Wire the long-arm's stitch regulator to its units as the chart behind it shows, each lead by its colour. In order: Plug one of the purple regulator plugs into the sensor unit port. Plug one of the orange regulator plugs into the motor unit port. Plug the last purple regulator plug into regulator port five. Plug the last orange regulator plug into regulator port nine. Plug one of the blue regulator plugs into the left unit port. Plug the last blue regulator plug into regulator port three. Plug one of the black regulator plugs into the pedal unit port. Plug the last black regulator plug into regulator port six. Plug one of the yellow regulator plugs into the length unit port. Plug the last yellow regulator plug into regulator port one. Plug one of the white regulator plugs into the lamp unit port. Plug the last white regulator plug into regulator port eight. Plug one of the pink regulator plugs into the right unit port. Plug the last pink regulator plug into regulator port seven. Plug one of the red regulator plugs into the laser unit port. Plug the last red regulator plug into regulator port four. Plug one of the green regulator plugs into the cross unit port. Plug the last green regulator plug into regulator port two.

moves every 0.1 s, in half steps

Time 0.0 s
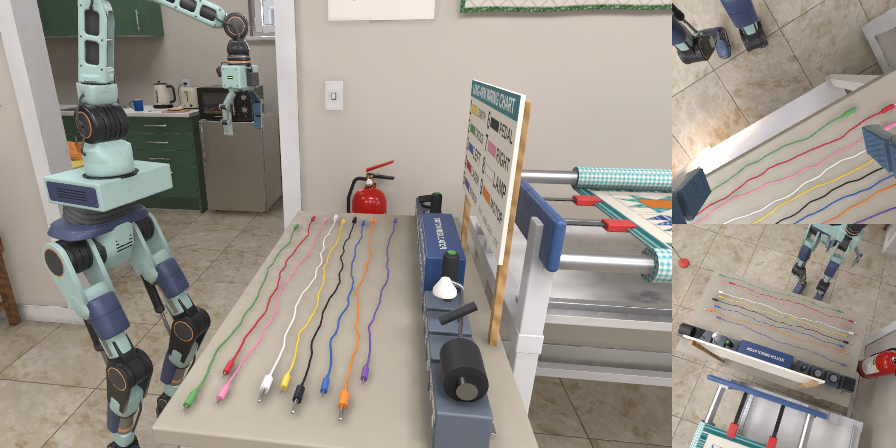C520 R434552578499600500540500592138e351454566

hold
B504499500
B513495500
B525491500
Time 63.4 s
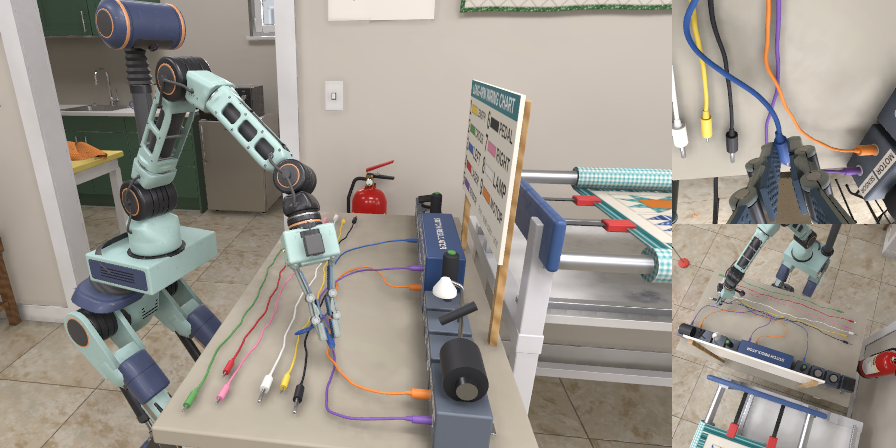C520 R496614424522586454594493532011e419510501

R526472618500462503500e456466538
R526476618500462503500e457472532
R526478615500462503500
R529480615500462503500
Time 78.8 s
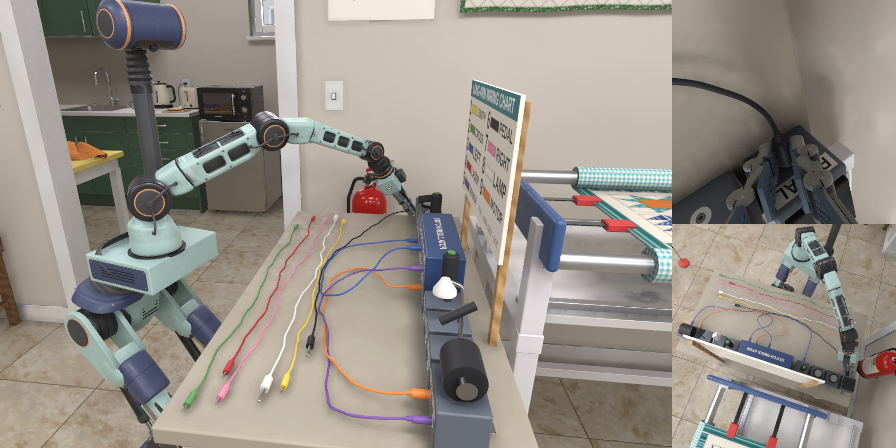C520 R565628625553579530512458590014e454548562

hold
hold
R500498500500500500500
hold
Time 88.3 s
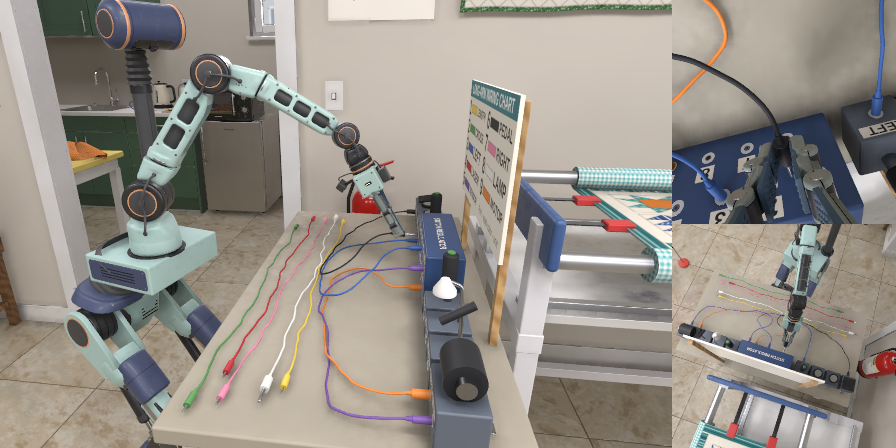C520 R540611530548587493514500599014e427510533

R502564499
R500568500
R500554500
R502538499
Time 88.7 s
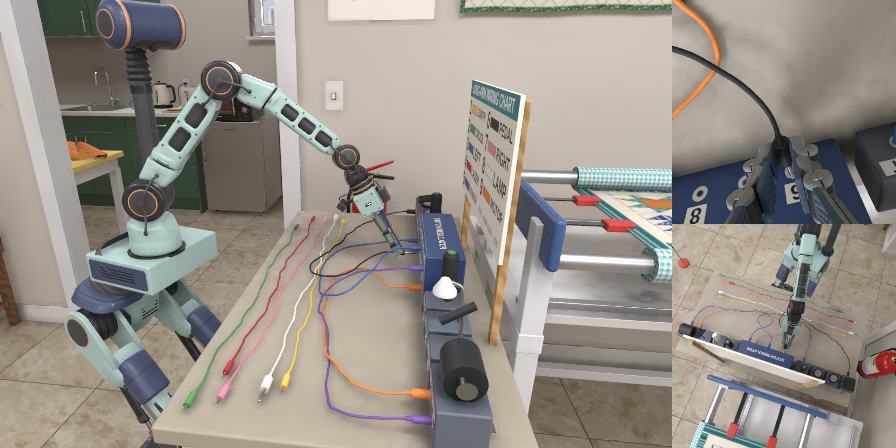C520 R540624530549587493514500599014e432514534

R506518500
R510506499
R514500498
R516500497
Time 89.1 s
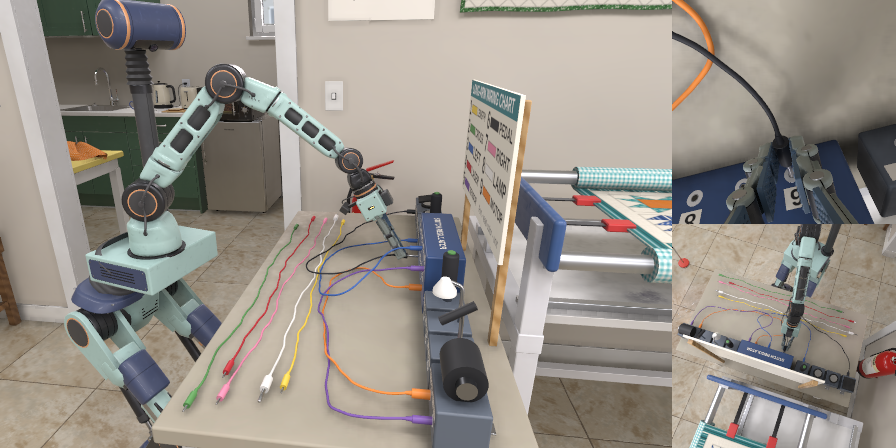C520 R543626530548587493514500599014e435516534

R520500496
R524498497
R529498496500500497500
R530496495
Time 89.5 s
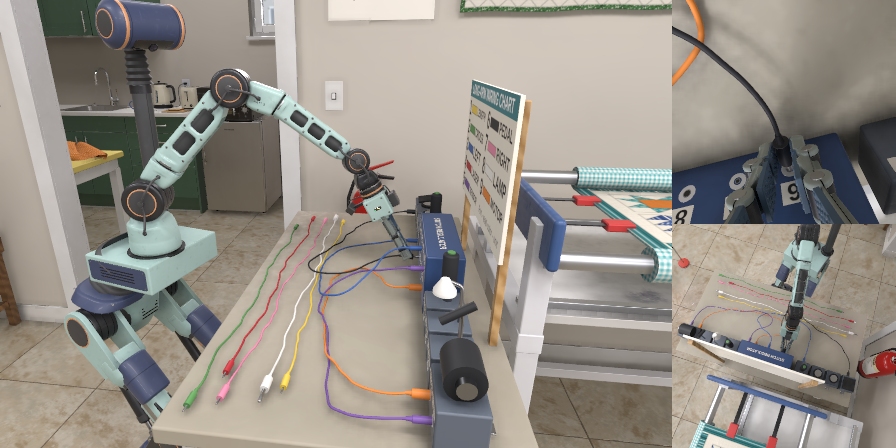C520 R547626529548587493514500599015e438518533

R536494495
R536494495
R533492495
hold
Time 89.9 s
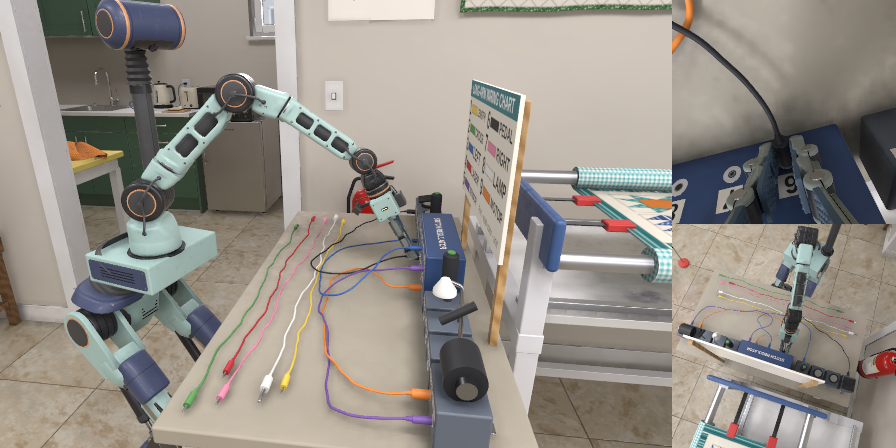C520 R550626529547588493514500599015e441521532

hold
hold
hold
R520492499
R521492497
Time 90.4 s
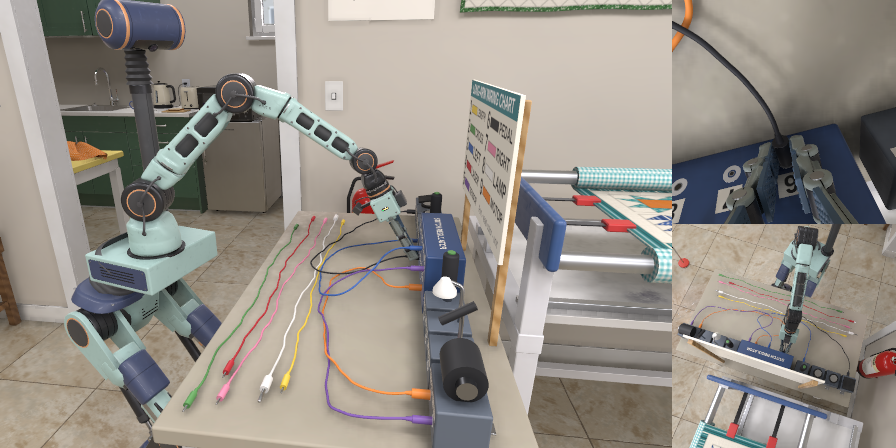C520 R550626529547588493514500599015e441521532

R521492497
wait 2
R510494499
R498496501500500494500
R497496503
